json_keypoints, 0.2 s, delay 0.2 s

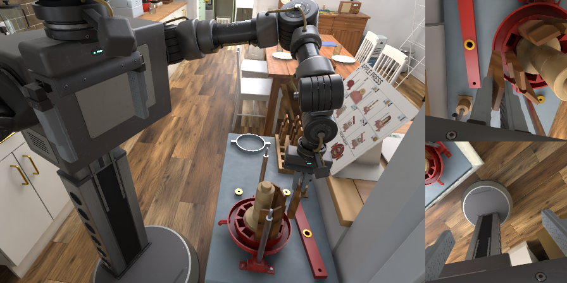R 341 -183 1316, 0 0 -100, 0 -100 0, 110. L 564 198 990, 0 0 -100, -95 -30 0, 11. Base. Camera 607 -345 1502, -42 68 -60, 85 53 1
{"right": {"points": [341.2, -183.5, 1435.9, 341.4, -118.3, 1316.0, 341.4, -248.3, 1315.8]}, "left": {"points": [563.6, 197.7, 1110.0, 549.1, 193.3, 990.0, 578.5, 202.6, 990.0]}, "base": [0.0, 0.0, 0.000]}

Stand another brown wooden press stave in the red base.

{"right": {"points": [340.9, -183.3, 1436.0, 341.1, -118.0, 1316.1, 341.1, -248.0, 1315.8]}, "left": {"points": [564.1, 155.6, 1096.0, 554.3, 154.8, 976.0, 574.2, 157.0, 976.1]}}
